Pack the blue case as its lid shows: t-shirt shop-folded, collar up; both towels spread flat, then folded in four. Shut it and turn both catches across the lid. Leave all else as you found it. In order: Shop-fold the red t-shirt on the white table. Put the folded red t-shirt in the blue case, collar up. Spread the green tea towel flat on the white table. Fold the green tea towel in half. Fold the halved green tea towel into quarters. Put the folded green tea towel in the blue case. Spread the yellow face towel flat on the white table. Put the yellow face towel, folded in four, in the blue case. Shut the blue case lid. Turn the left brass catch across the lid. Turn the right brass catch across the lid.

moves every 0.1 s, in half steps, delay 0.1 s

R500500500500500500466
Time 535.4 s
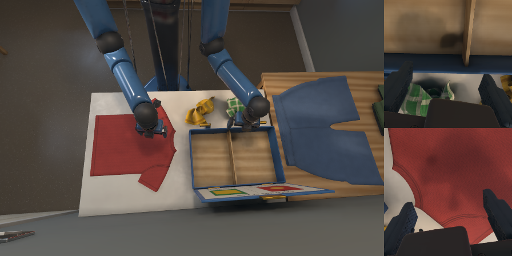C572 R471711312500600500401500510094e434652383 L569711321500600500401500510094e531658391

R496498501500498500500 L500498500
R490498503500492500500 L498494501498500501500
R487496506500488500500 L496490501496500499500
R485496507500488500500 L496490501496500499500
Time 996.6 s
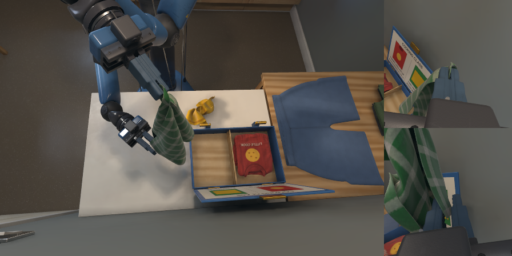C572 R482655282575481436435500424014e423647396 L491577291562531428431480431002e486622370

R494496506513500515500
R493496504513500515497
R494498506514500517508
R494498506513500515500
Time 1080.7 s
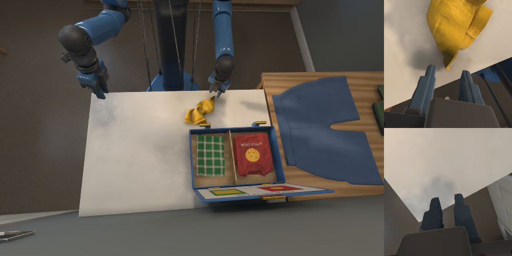C572 R428671338501598479480480404020e437651421 L545722372500600500418500557035e544646450

L474500498 B500514500
L474500498 B500513500
L477500499 B500512500
L479500498 B500510500
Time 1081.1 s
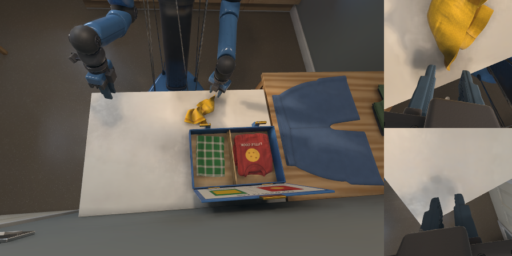C572 R434671339501598479480480404020e444651421 L545722372500600500418500557035e553646449

L483498499 B500509500
L485498498 B500507500
L489500499 B500505500
L494500500 B500503500
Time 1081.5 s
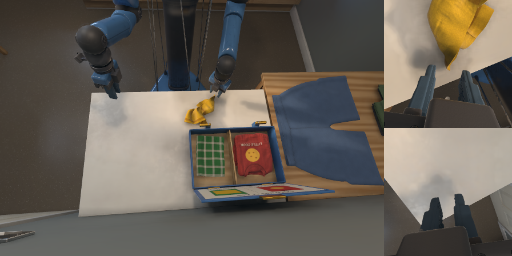C572 R438671339501598479480480404020e448651421 L546722372500600500418500557035e560647448

hold
hold
hold
L501500504496498501496
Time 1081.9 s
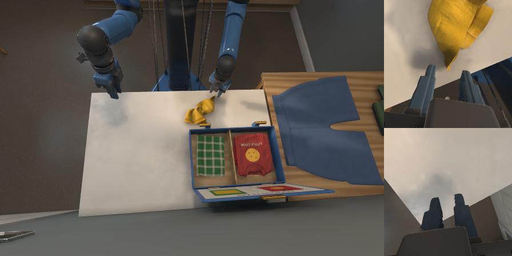C572 R439671339501598479480480404020e448651421 L546722372500600500418500557035e561647448

L502500508491498505500
L503500510488498508500
L504502511486496509500
L502504512482496510500
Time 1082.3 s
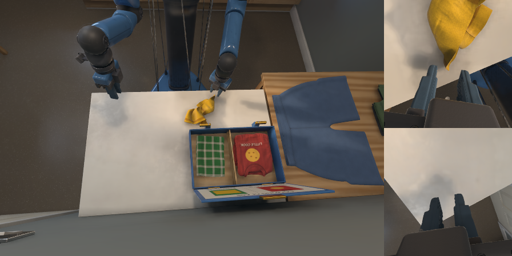C572 R439671339501598479480480404020e448651421 L546722373496600494417500556031e561645453

L500506508480496510500
L500508506479494513500
L499510504478494515500
L499512503475494514500
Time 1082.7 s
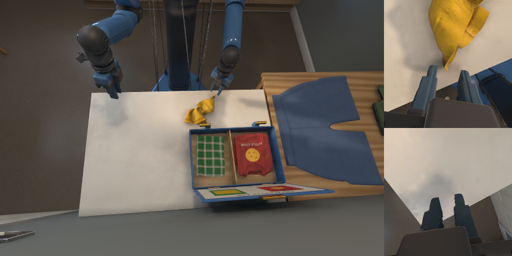C572 R439671339501598479480480404020e448651421 L546723375489597480415501552031e558641462

L497512499475494514500
L497512497475494514500
L499512496477494513500
L498514492482496510500
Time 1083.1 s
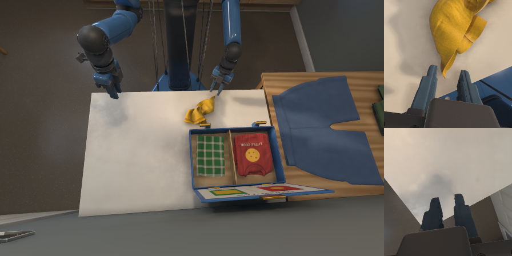C572 R439671339501598479480480404020e448651421 L546726375479590462412501548031e551638468

L495518491486496509500
L494520487489498505500
L494520487491498505500
L494516487493498504500
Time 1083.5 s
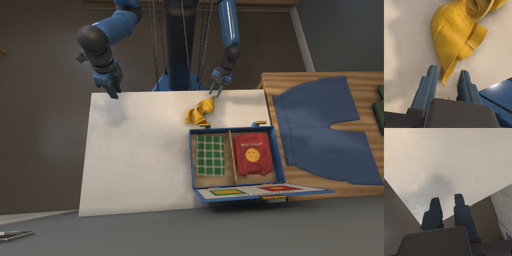C572 R439671339501598479480480404020e448651421 L545730373475584451411500546031e546638467

L496512489495498504500
L496506495
hold
hold
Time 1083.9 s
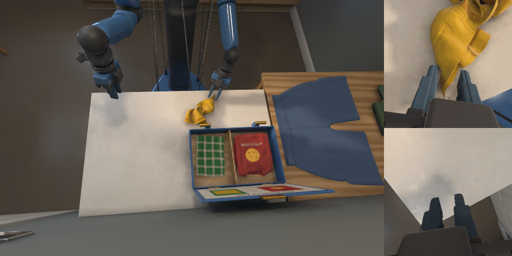C572 R439671339501598479480480404020e448651421 L544733370474581447411500545031e547639465

hold
L502500499500500500492
L504500499
L504500499
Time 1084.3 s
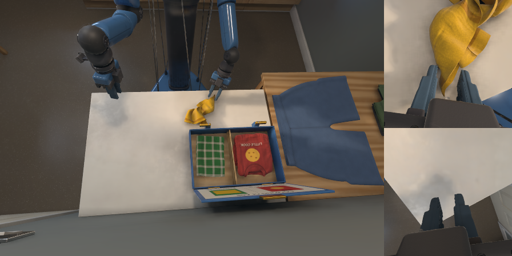C572 R439671339501598479480480404020e448651421 L544733370474581447411500545031e546639465

L504500501
L504500501500500500492
L504500501
L502500499500500500494
